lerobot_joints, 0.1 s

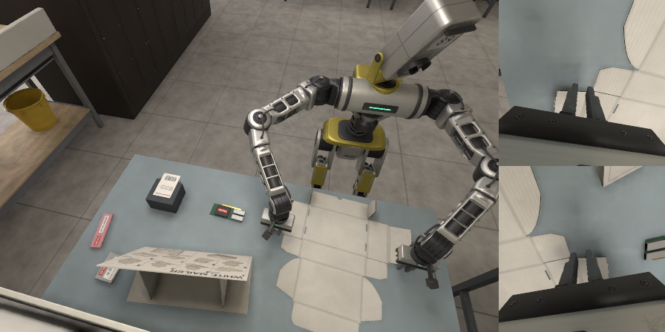R joints 91 45 -112 77 -85 70 -143, 516 -298 61, 0 0 -100, -9 -100 0, 16. L joints 89 21 -111 61 -80 71 -146, 558 154 59, -1 0 -100, -9 -100 0, 16. Torso joints 418. Base. Camera 939 -297 1008, -59 -14 -79, -21 98 -1
{"right_j1.pos": 91.0, "right_j2.pos": 45.2, "right_j3.pos": -111.7, "right_j4.pos": 77.4, "right_j5.pos": -84.8, "right_j6.pos": 69.7, "right_j7.pos": -143.4, "right_grip.pos": 15, "left_j1.pos": 89.1, "left_j2.pos": 20.9, "left_j3.pos": -111.3, "left_j4.pos": 61.5, "left_j5.pos": -79.7, "left_j6.pos": 71.0, "left_j7.pos": -146.2, "left_grip.pos": 15, "t1.pos": 418.0, "forward.pos": 0.0, "left.pos": 0.0, "turn_left.pos": 0.0}

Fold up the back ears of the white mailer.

{"right_j1.pos": 86.8, "right_j2.pos": 43.3, "right_j3.pos": -112.2, "right_j4.pos": 75.6, "right_j5.pos": -86.4, "right_j6.pos": 65.7, "right_j7.pos": -142.7, "right_grip.pos": 15, "left_j1.pos": 85.1, "left_j2.pos": 18.9, "left_j3.pos": -111.8, "left_j4.pos": 58.6, "left_j5.pos": -81.1, "left_j6.pos": 67.9, "left_j7.pos": -146.8, "left_grip.pos": 15, "t1.pos": 418.2, "forward.pos": 0.0, "left.pos": 0.0, "turn_left.pos": 0.0}
